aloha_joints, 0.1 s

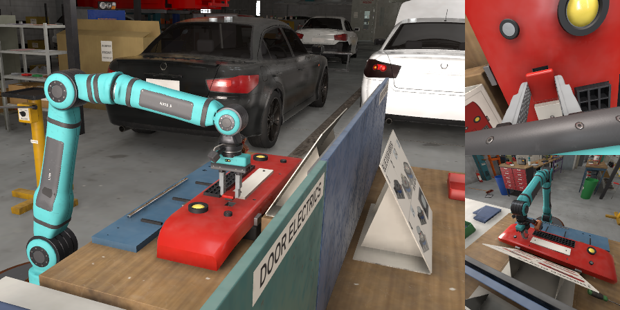R joints -9 7 93 0 79 -86, 724 104 104, 1 0 -100, -100 -8 -1, 37. Camera 1330 -1112 619, -43 86 -28, 89 45 2
[-0.155, 0.125, 1.626, 0.000, 1.382, -1.495, 0.33]

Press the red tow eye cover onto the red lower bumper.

[-0.154, 0.126, 1.624, 0.000, 1.383, -1.496, 0.24]
